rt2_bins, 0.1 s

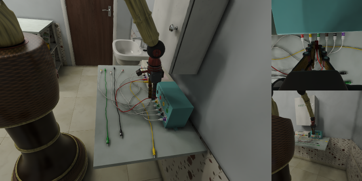R 649 -317 118, 13 -5 -99, -33 -94 0, 11. Base. Camera 207 -769 604, 46 66 -60, 86 -50 11

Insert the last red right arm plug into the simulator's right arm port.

0 130 128 128 128 128 130 254 128 128 128
